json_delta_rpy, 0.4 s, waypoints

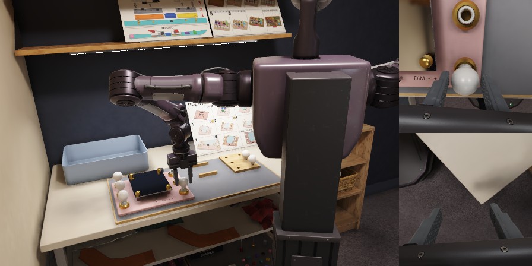R 462 -218 922, 0 0 -100, 99 -14 0, 69. L 217 410 857, 0 0 -100, 42 -91 0, 46. Base. Camera -868 169 1459, 93 14 -34, 14 -99 -4

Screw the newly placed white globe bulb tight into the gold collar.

{"right": {"position": {"x": -0.1, "y": -0.2, "z": -0.3}}, "left": {"position": {"x": 0.9, "y": 0.9, "z": 0.0}, "rotation": {"roll": -0.1, "pitch": 0.0, "yaw": 55.0}}, "base": {"forward": 0.0, "left": 0.1, "turn_left": 0.0}}
